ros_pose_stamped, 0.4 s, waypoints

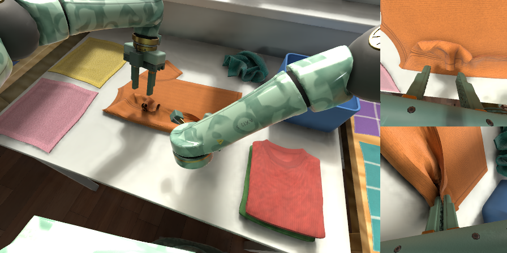R 476 -3 30, 63 -22 -74, 71 -24 67, 3. L 559 241 82, -40 13 -91, -30 -95 0, 45. Base. Head 12 57. Camera 186 14 501, 53 11 -84, 20 -98 0
right_pose: {position: {x: 0.4762, y: -0.0031, z: 0.0303}, orientation: {x: 0.759, y: 0.544, z: 0.206, w: 0.292}}
right_gripper: {position: 0.0025}
left_pose: {position: {x: 0.5592, y: 0.2414, z: 0.0818}, orientation: {x: -0.965, y: 0.149, z: 0.213, w: 0.033}}
left_gripper: {position: 0.0453}
base: {forward: 0.0000, left: 0.0000, turn_left: 0.000}
head: {pan: 0.202, tilt: 1.001}

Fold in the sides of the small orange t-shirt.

right_pose: {position: {x: 0.4762, y: -0.0032, z: 0.0302}, orientation: {x: 0.758, y: 0.547, z: 0.205, w: 0.292}}
right_gripper: {position: 0.0007}
left_pose: {position: {x: 0.5519, y: 0.2425, z: 0.0888}, orientation: {x: -0.962, y: 0.230, z: 0.146, w: 0.034}}
